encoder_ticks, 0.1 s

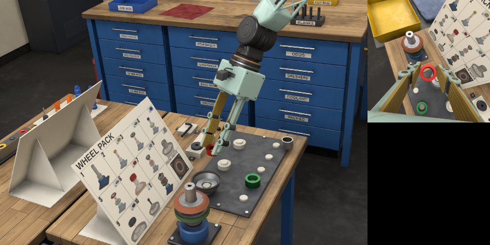R joints -16 30 112 57 26 89, 773 346 209, 24 45 -86, 85 -52 -4, 49. Torso joints 145. Camera 239 1397 977, 44 -74 -50, -88 -46 -9
1863,2390,3324,2695,2344,3059,49,145

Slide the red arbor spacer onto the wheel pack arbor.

1811,2392,3293,2635,2328,3159,37,145
